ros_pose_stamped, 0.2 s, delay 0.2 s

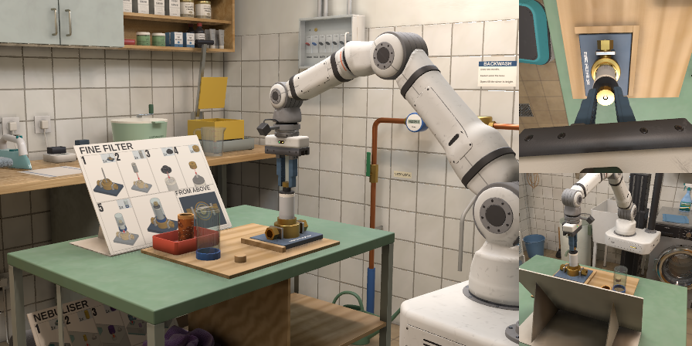R 700 1 168, -1 -1 -100, 98 22 -1, 24. Camera -574 1091 441, 78 -61 -15, -62 -79 0
pose: {position: {x: 0.6999, y: 0.0006, z: 0.1679}, orientation: {x: 0.624, y: 0.781, z: -0.005, w: 0.000}}
gripper: {position: 0.0238}

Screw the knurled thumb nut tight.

pose: {position: {x: 0.7000, y: 0.0006, z: 0.1676}, orientation: {x: 0.923, y: 0.385, z: 0.000, w: 0.003}}
gripper: {position: 0.0000}
